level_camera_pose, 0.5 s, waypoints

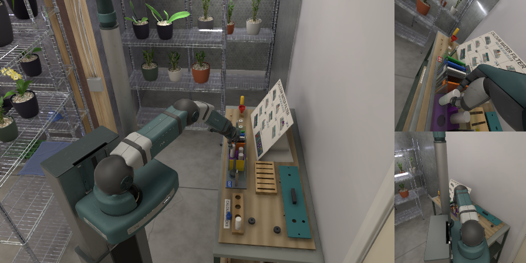R 154 1110 1244, 1 100 2, 60 -2 80, 10, tips 16 29 125, 15 64 126, 6 44 66. Base. Camera 1236, -2 63 77, 100 3 0
R538778561501600502560498580010t500500500i500500500m500500500 B500500500

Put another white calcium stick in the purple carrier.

R539780561501600502561498580000t501506499i500495499
